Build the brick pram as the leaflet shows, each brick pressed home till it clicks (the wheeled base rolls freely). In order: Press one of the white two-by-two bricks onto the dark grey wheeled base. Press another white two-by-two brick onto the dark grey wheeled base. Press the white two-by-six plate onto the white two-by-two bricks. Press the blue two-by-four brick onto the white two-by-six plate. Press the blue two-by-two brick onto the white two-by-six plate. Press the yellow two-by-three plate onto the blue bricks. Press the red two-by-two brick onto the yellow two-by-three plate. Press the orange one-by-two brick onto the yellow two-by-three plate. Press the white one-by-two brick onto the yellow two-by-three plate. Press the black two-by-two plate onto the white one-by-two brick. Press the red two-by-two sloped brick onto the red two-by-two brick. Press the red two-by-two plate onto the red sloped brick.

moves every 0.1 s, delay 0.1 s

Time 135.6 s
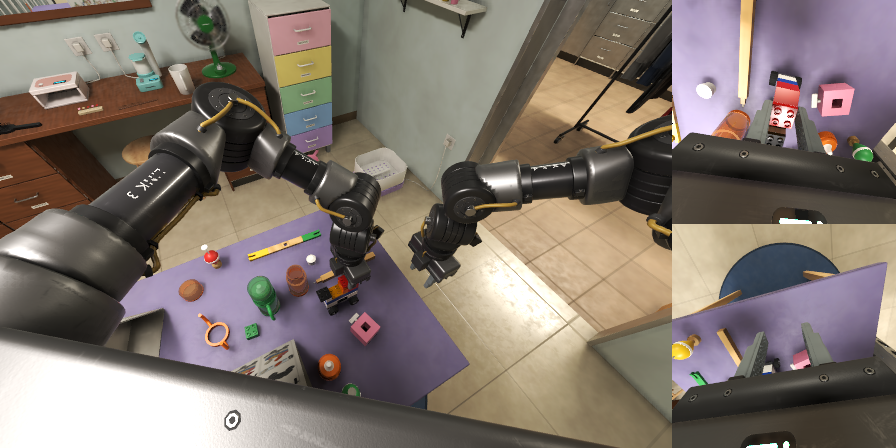C553 R555653323500600500544500410046e605553311 L509658323500600500545500411031e459558338

hold
hold
hold
L499502500499500500515
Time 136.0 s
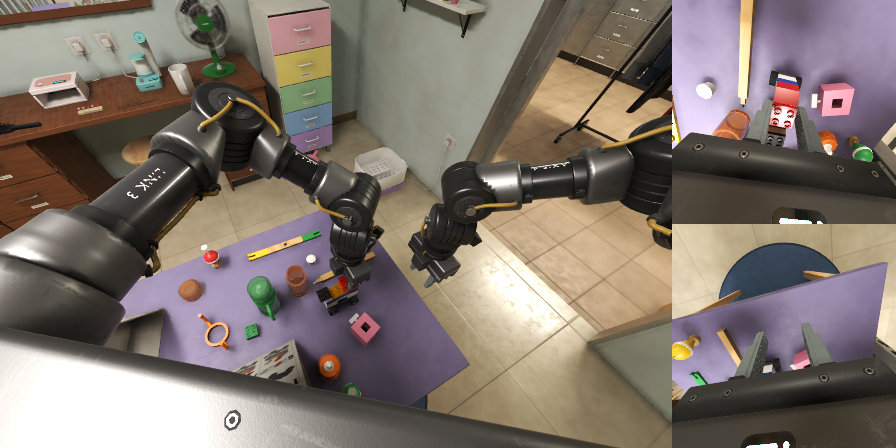C553 R555653323500600500544500410046e605553311 L509658323500600500545500411031e459558338

hold
L500502500500500500500
hold
L500494499500501500500
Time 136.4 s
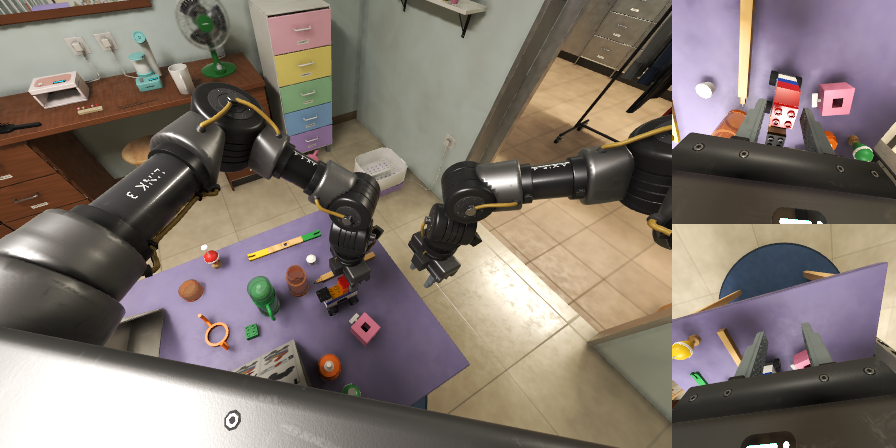C553 R555653323500600500544500410046e605553311 L509659323500600500545500411046e459559337

L500481499500503500500
L500467499500506500500
L500457499500511500500e497459500
L501451498500516500500e497451498
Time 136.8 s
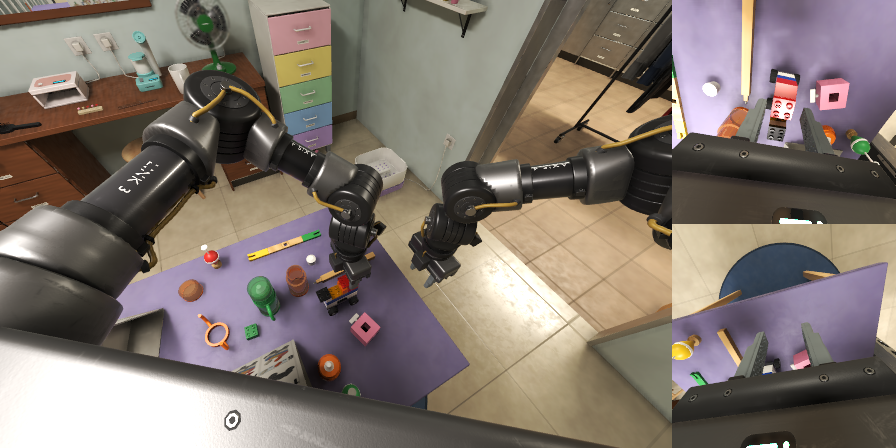C553 R555653323500600500544500410046e605553311 L509646322500600500537500407046e458549338

L501450498500518500500
L500452499500518501500
L500453501500518501500
L500458502499516500500
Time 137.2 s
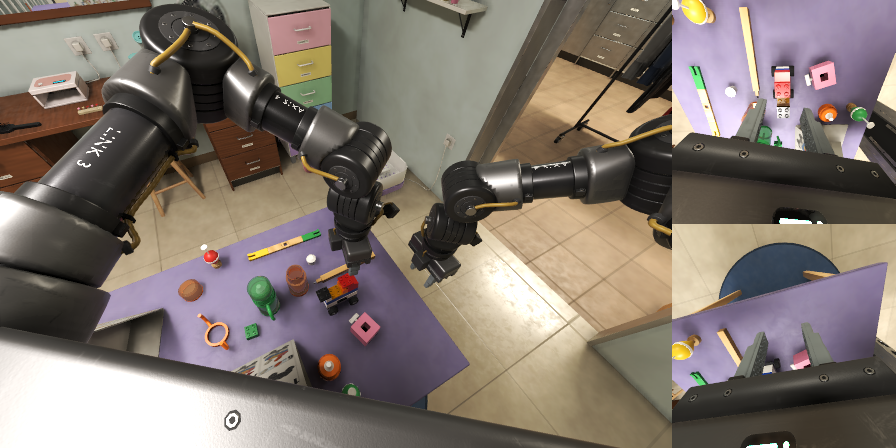C553 R555653323500600500544500410046e605553311 L509628322500600501515501401046e456531336

L499467502499512500500
L499479502500508500500
hold
L500499500
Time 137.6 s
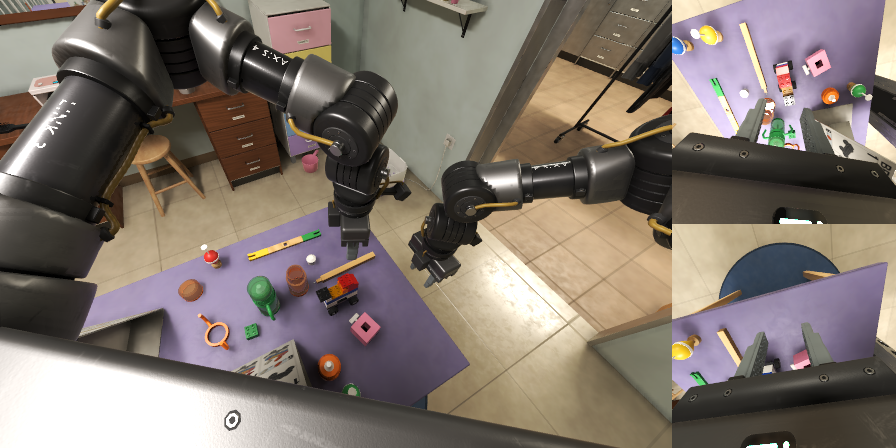C553 R555653323500600500544500410046e606553311 L509615323500600500500500400046e454523335

hold
hold
hold
hold
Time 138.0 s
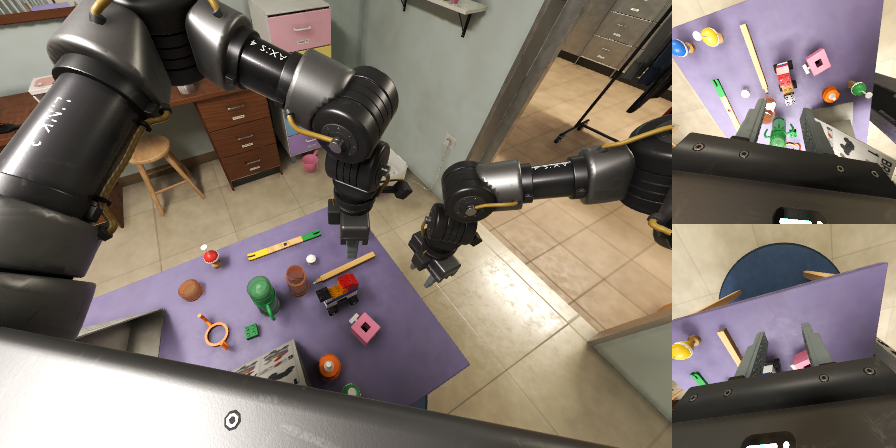C553 R555653323500600500544500410046e605553311 L509615323500600500500500400046e454523334

hold
hold
hold
hold
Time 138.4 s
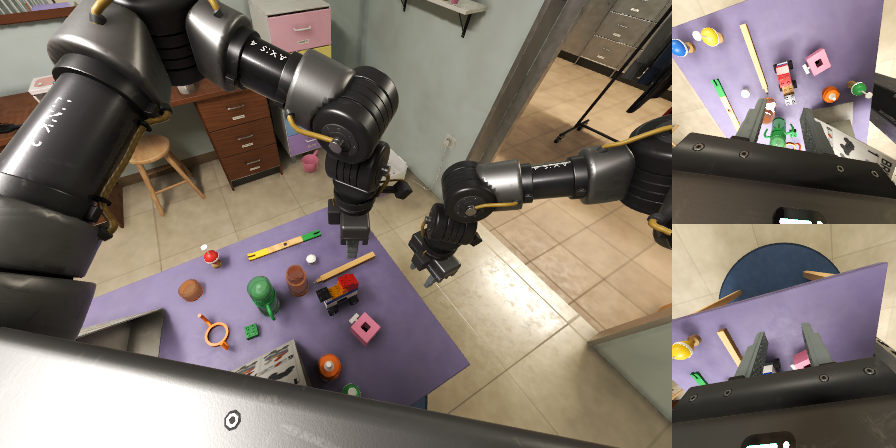C553 R555653323500600500544500410046e605553311 L509615323500600500500500400046e454523334

hold
hold
hold
hold
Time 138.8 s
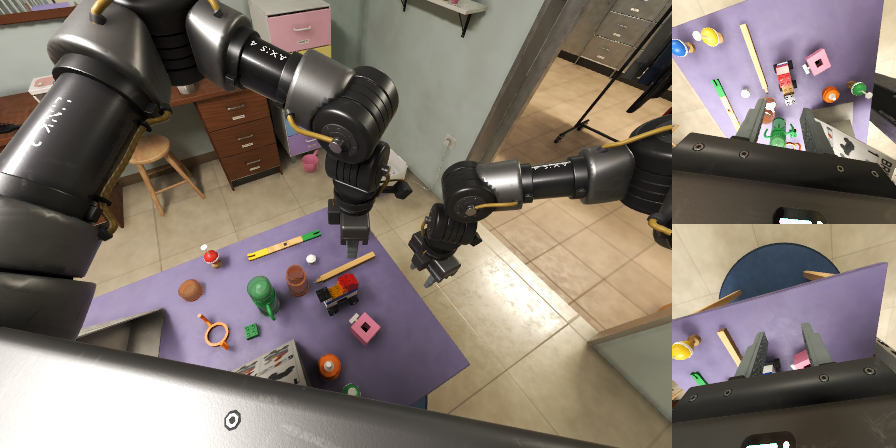C553 R555653323500600500544500410046e605553311 L509615323500600500500500400046e454523334

done
